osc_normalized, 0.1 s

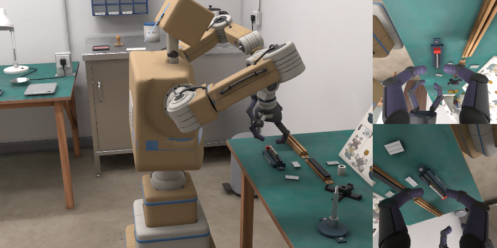R 353 -68 93, 16 18 -97, -77 64 -1, 40, tips 0 -29 131, 0 27 131. L 377 63 116, 0 -40 -92, 100 0 -1, 30, tips 0 24 130, 0 -23 130. Base. Camera -156 -1520 729, 14 93 -35, 99 -16 -2

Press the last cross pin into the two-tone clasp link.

[-0.048, -0.090, 0.027, 0.052, -0.037, 0.006, 0.37, 0.000, 0.000, 0.000, 0.000, 0.000, 0.000, 0.000, 0.000, 0.000, 0.000, 0.000, 0.000, 0.52, 0.000, 0.000, 0.000, 0.000, 0.000, 0.000, 0.000, 0.000, 0.000]
